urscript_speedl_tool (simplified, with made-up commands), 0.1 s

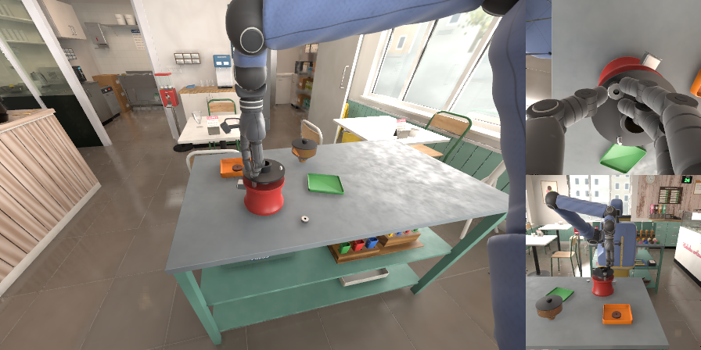R -30 298 473, 0 100 0, -32 0 95, 13, tips 0 -18 176, 15 17 178, -15 17 178. Camera 1335, 0 57 82, 100 0 0

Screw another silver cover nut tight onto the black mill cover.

speedl(in_tool([-0.004, -0.002, 0.003, 0.01, 0.01, -1.82]), a=5)
rq_move(231)
set_thumb([0.000, 0.000, 0.000])
set_index([0.000, 0.000, 0.000])
set_middle([0.000, 0.000, 0.000])
